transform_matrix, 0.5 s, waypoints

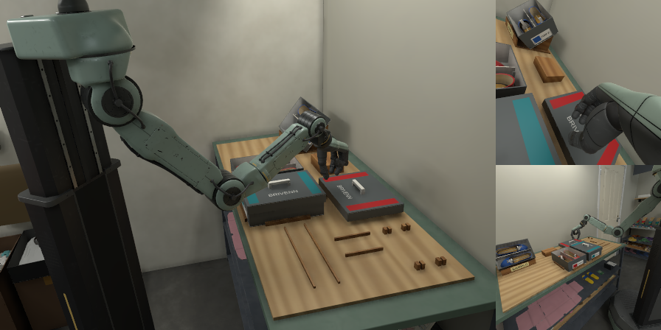R 440 597 141, 0 5 -100, 39 92 5, 26, tips 19 34 148, 30 79 150, 8 78 150, -13 49 80. Base. Camera 732 -659 767, -40 82 -41, 91 41 -7
matrix: -0.920 0.391 0.002 0.440 0.391 0.919 0.049 0.597 0.018 0.046 -0.999 0.141; gripper: 0.026; thumb: 0.019 0.034 0.148; index: 0.030 0.079 0.150; middle: 0.008 0.078 0.150; ring: -0.013 0.049 0.080
base: 0.000 0.000 0.000

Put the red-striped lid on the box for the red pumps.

matrix: -0.618 0.785 0.034 0.522 0.786 0.617 0.034 0.639 0.005 0.048 -0.999 0.115; thumb: 0.019 0.033 0.148; index: 0.031 0.079 0.150
base: 0.000 0.000 0.001
